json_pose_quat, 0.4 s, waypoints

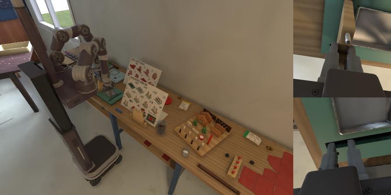R 318 -30 74, 0 0 -100, 100 -1 0, 20. L 354 146 138, 0 0 -100, 0 -100 0, 16. Base. Camera -288 -1015 993, 57 49 -65, 65 -76 0
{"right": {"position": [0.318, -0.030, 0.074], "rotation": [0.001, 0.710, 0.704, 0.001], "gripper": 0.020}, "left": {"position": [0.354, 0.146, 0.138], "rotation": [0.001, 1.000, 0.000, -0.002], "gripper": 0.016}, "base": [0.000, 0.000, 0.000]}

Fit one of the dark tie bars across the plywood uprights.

{"right": {"rotation": [0.001, 0.711, 0.703, 0.001]}, "left": {"position": [0.354, 0.146, 0.139], "rotation": [0.002, 1.000, 0.000, -0.002], "gripper": 0.036}}
